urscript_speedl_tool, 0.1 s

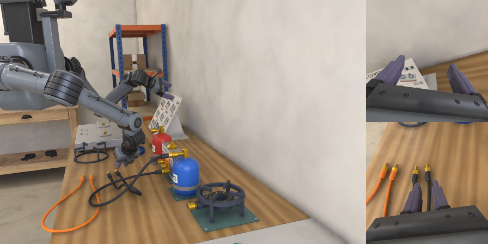R -284 452 1247, -40 71 58, 82 0 57, 25. L -80 201 1740, 78 43 46, 13 60 -79, 94. Base. Camera 1344, -1 21 98, 100 3 0

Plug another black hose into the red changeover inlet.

speedl(in_tool([0.043, 0.004, 0.133, -0.17, 0.05, 0.15]), a=5) # right
rq_move(173) # right
speedl(in_tool([0.000, 0.000, 0.000, 0.00, 0.00, 0.00]), a=5) # left
rq_move(0) # left
set_base([0.000, 0.000, 0.00])
